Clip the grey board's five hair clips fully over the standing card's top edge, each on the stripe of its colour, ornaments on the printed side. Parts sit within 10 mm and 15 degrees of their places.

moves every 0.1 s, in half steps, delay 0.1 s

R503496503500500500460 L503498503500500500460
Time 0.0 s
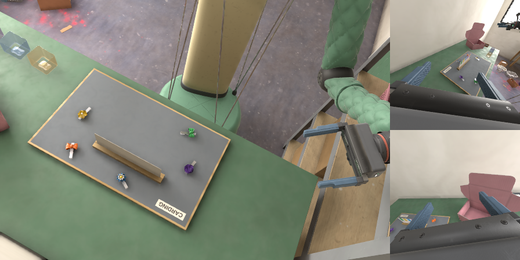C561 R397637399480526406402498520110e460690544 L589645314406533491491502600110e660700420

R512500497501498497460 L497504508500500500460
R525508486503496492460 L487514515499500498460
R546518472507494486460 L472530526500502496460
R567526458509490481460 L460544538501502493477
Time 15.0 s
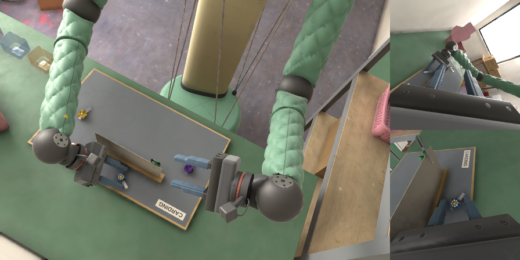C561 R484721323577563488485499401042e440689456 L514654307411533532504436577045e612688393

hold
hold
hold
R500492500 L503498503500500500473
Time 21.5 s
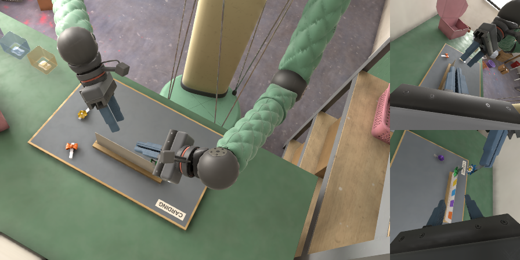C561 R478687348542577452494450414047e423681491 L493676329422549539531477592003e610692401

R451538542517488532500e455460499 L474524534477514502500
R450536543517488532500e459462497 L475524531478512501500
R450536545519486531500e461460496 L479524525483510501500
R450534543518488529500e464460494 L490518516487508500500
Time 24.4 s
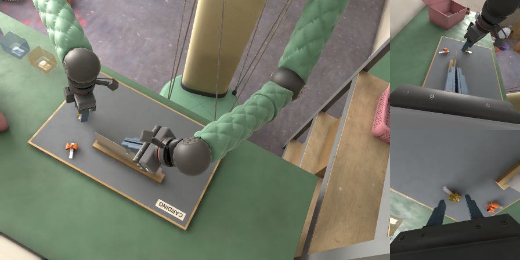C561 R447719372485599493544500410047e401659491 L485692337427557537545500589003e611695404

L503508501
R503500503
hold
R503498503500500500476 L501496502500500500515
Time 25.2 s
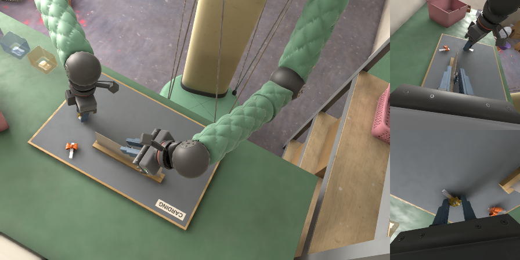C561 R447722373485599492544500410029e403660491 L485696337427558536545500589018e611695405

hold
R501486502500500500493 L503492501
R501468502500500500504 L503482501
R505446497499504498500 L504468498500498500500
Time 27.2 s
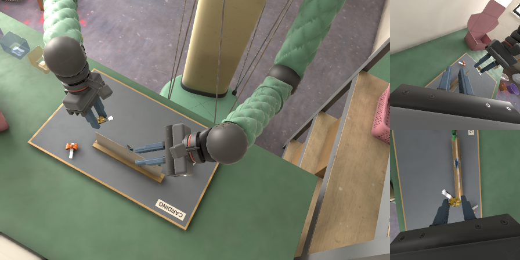C561 R467693352528593478466488407029e424682480 L495671319415553500488479597018e609698410

R530480470496530478500e552536480 L515474480507480501500
R530480470494530478500e553536482 L511480486507484501500
R530480470494532478500e556536483 L508486490504488500500
R529480471496532478500e556532483 L506490495
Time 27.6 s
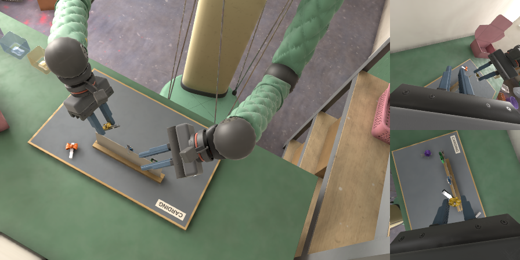C561 R473689345536588468445493417029e435690478 L497667315415552491474474593018e607698412

R528480469496532478500e560532481 L505494497500498500500
R528482469497530479500e561532480
R530482469495532480500
R528482469495532480500
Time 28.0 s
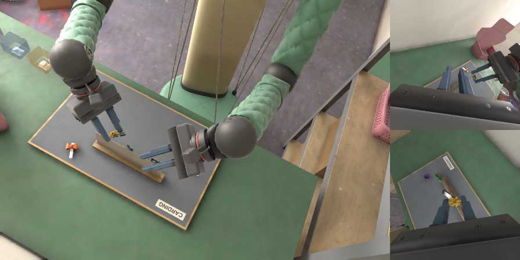C561 R478686339541580457427501432029e447697475 L498666314416553489471473592018e607698412

R526482470494532478500
R526484470496530478500
R529486471496530478500e576526483
R528486469496532478500e582526482
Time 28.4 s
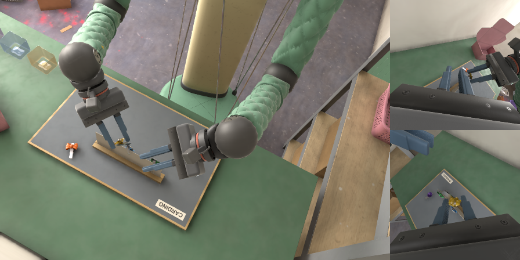C561 R483683332542572446414512450029e460702473 L498666314416553489471473592018e607698412

R526488470494532478500e580524483
R526488470495532480500e578520483
R524490471497532479500
R524488471497530479500
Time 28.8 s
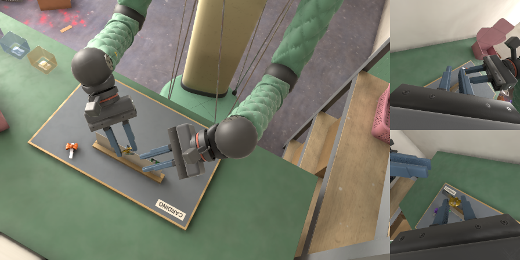C561 R488681325540564434408525470029e477708471 L498666314416553489471473592018e607698412

R522490472495530480500
R520490477496526482500
R517492483499518487500
R511494490498512492500
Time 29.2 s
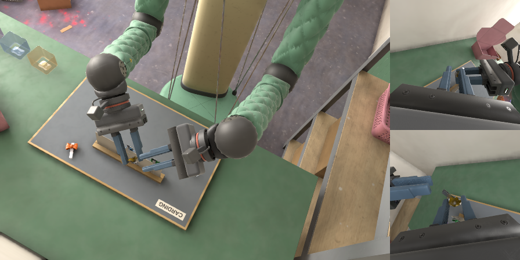C561 R493679319534557425408538488029e493710469 L498666314416553489471473592018e606698412

L501496502
hold
hold
hold
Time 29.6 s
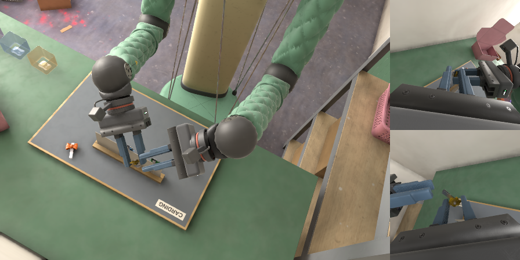C561 R494679318532555423409542493029e497711468 L498666314416553489471473592018e606698412

L493508503499500503500
L485520505
L482524504499498503500
L484520503
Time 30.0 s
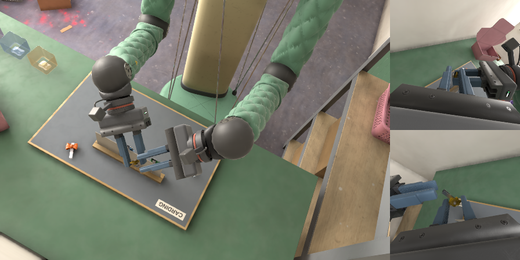C561 R494679318532555423409542493029e497711468 L496668314415552489471473592018e606698413

L491510504501500502500
hold
hold
L503496503500500500482
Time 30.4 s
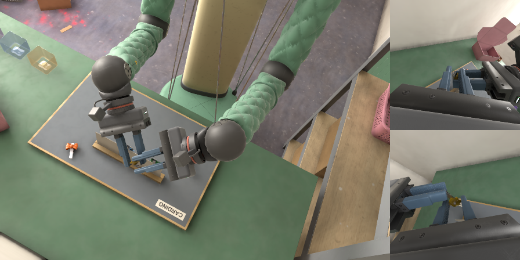C561 R494679318532555423409542493029e497711468 L493671314415551488471473592018e604699415

hold
hold
hold
hold
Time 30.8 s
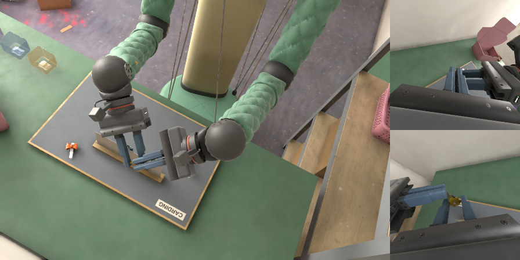C561 R494679318532556423409542493029e497711468 L493671314415551488471473592004e604699415

hold
R502496504498500501512
hold
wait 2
R499492507 L504502498498502501500
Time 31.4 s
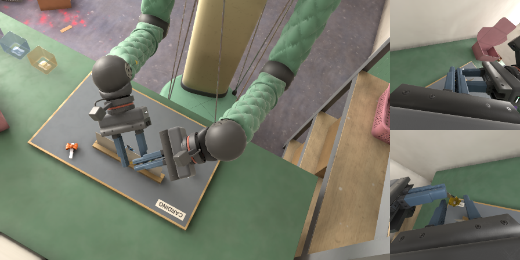C561 R494679318531555423409541493041e497711468 L493671314415551488471473592004e604699415

R495484518 L508508494498504501500
R480486533499500503500e488500512 L508512498496512500500
R457498546499500507500e474500530 L505512515491522500500
R437518549498500514500e460500547 L502514528488528499500
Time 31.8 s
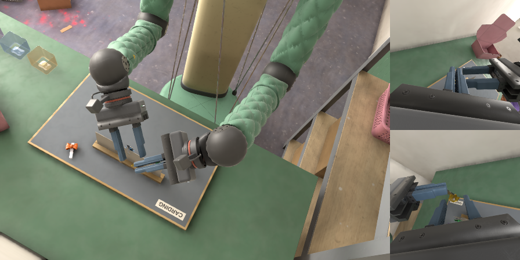C561 R490677322531555423409540492041e496711470 L494674314414551492477475594004e606698413

R425538543497500517500e453498555 L501514535488532499500
R423552538496500520510e454496557 L501512535488534499500
R423556534496502520500 L503512536488534499500
R425556533496502520500 L503514536488534499500
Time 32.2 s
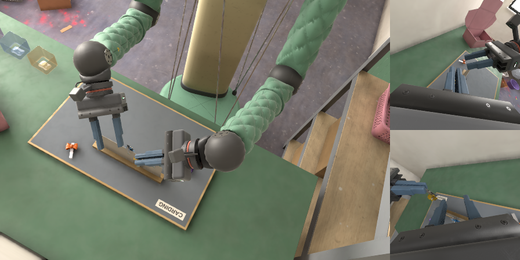C561 R475686331524557421404528492041e488711483 L494677320415552507499483599004e610697410

R425554533496500520500 L503514536488534499500
R421556534497500521500 L503514534486534498500
R423556534496502520500e468490546 L503514534486534498500
R428554531496502520500e475492540 L504514533488534499500
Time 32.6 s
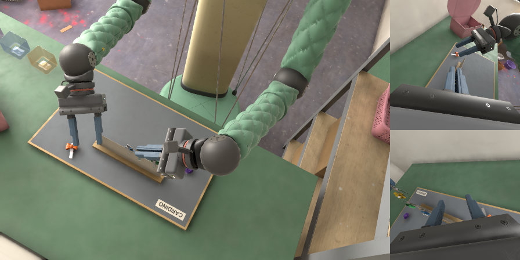C561 R458698338515558420401514491051e479709496 L494681327419554523522493597004e614696406

R432550529498502519500e475490536 L504516531490532498500
R447544524499502516500e480490527 L504518522491526500500
R469538514497500512500e490494516 L505518515493518499500
R487524506 L506516508496510500500
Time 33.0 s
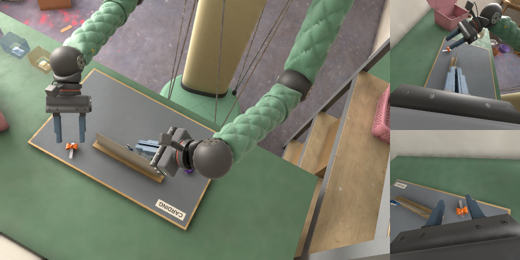C561 R445709343508557419400502492051e474707506 L494685333426557535542499591004e616694402

R499508503499500503500 L503506503
L503500501500502500500
hold
hold
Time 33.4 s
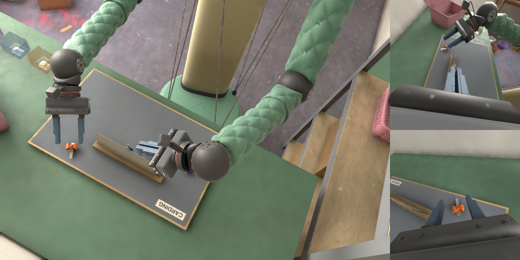C561 R445712343507557418400500492051e474706508 L495686333427557537545500589004e616694401

R501508502500502500500 L502510504
R501520502 L502524504
R503530501501502502500 L502536504
R503530501501504502500 L501536502
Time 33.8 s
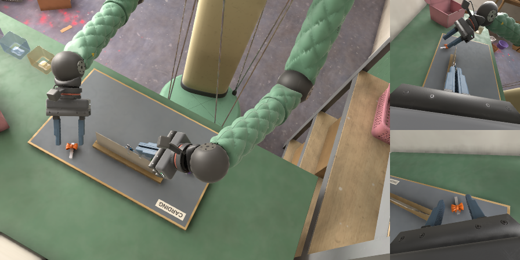C561 R444715343506557418400500493051e475707508 L494690333427557537545500589004e617694402

R503526501 L501530502499498498500
R501520502 L501520502
hold
L503500503
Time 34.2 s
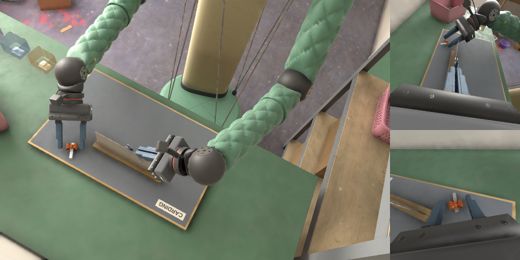C561 R444720343504557418400500495051e477707508 L494696334427558536545500590004e617695404

R503496503
R503498503500500500476 L503498501500500500514
hold
hold
hold
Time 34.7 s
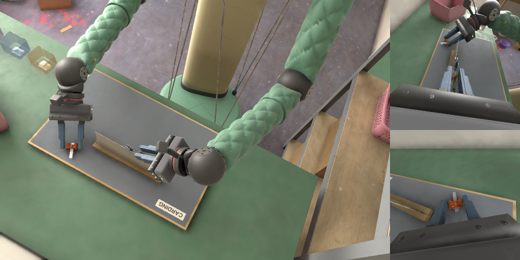C561 R444721343504557418400500495032e477707508 L494696333427558536545500590018e617695404

hold
R503496501500500500495
R503486501 L503490503
R503470501 L503480503
R512448497494502501500 L503466501503500501500
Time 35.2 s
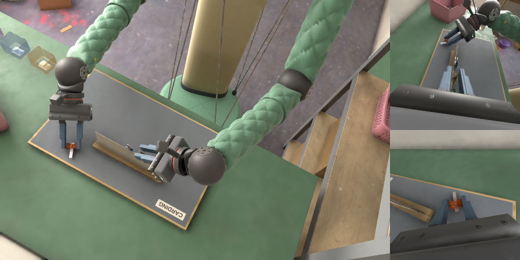C561 R444719343504558418400500495032e477707508 L494696334427558536544500590018e617695404

R529428491483502501500 L501450497504496500500
R546418485474502501500 L498438492511490499500
R556414483467502500500 L497430488516486497500
R560416481463502502500 L496430486521484497500
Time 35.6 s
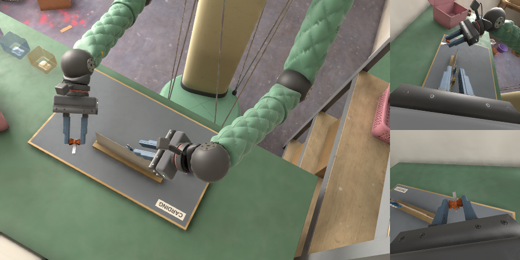C561 R451705341503546411400499496032e481708508 L494686332426557536540494591018e616694402

R560416481461502502500 L495430485521482497500
R561416480461502502500 L493430485521482497500
R562416482462502500500 L494430483521482497500
R562416482462502500500 L495432485522482499500
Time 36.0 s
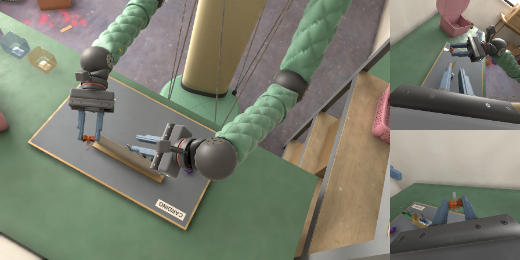C561 R463688336501522402400496498032e492710508 L492671329423553535528480594018e610691399

R562414482462502500500 L495430485522482499500
R563414484461502502500 L495430485521482497500
R561416485461502502500 L495430485521482497500
R559420488463500502500 L496436486519484498500
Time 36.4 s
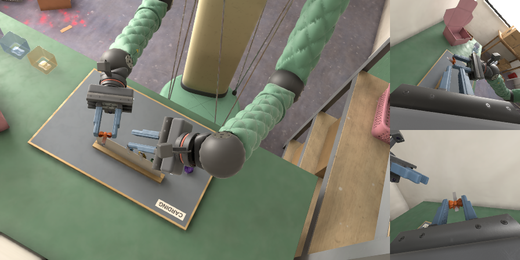C561 R475671332499495400400496501032e500711506 L491658325419550533516465592018e605689396

R557422489465500501500 L497444488517486499500
R549436491472502502500 L498456490513488499500
R537450494478502501500e502504471 L499466494508492498500
R522468496487500501500e494502478 L501480497504496500500
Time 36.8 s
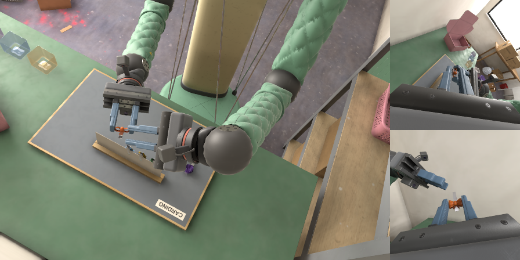C561 R485659330498475403400496503032e501712502 L490648322417547530507455589018e600686394

L503490501503498501500
R505494502
hold
L503496501
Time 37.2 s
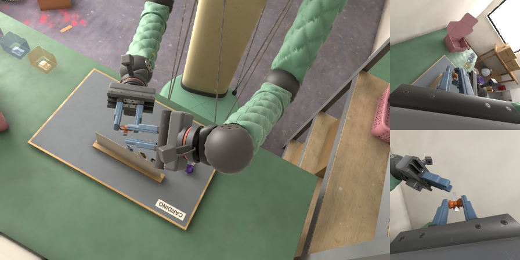C561 R487655329498470405400495503032e501712501 L490646322417547530505453588018e599685393

L499502503
L491512509
L484518514
L483516515
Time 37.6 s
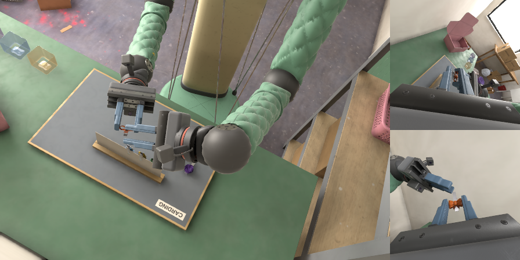C561 R488655329498470405400495503032e501712501 L488648323417547530505453588018e599685394

L489510510500500500500
L496504506
hold
L503496501500500500482
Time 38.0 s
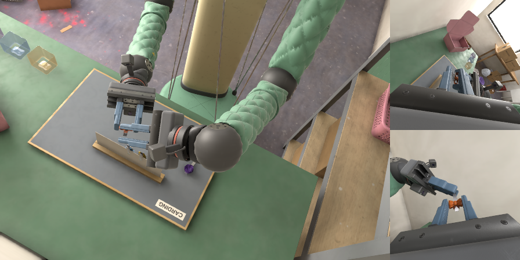C561 R487655329498470405400495503032e501712501 L486650324417547530505453588018e598686396

hold
hold
hold
hold
